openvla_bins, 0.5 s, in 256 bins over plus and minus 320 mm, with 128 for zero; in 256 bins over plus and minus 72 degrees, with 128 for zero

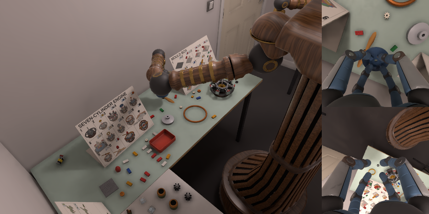R 721 -404 1546, 9 71 70, -90 36 -26, 43, tips 0 -32 179, 32 0 179, 0 31 179, -32 0 179. L 9 -116 1632, 8 71 70, 52 57 -64, 29, tips 0 25 179, 31 0 178, 0 -23 179, -33 0 179. Base. Camera 1965, -9 -71 -70

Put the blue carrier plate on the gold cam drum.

128 128 128 128 128 128 56 128 128 128 128 128 128 128 128 128 128 128 128 179 108 120 131 146 146 18 128 128 128 128 128 128 128 128 128 128 128 128 128 128 128
